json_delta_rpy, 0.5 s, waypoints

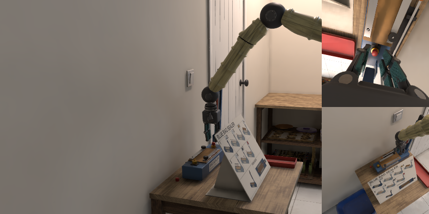R 630 -777 131, -9 -9 -99, 71 -70 0, 36. Base. Camera 1433 1053 691, -27 -94 -19, -96 28 -3

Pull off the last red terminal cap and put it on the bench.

{"arm": {"position": {"x": -2.9, "y": -2.4, "z": 0.0}, "rotation": {"roll": -0.5, "pitch": 0.5, "yaw": 1.4}}}
